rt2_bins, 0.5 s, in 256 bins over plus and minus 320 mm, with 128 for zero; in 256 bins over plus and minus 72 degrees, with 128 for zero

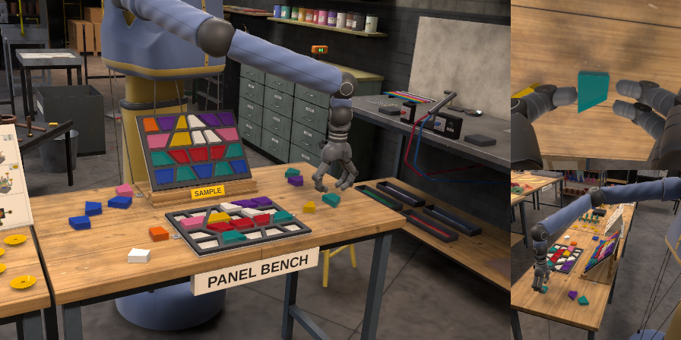R 907 46 44, 0 1 -100, 19 98 1, 46, tips 0 -35 159, 15 34 160, -15 34 160. Base. Camera 1917 -1291 693, -68 65 -34, 68 73 6

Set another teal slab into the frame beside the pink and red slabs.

0 129 127 120 128 128 128 177 128 128 128 128 128 128 128 128 128 128 128 128
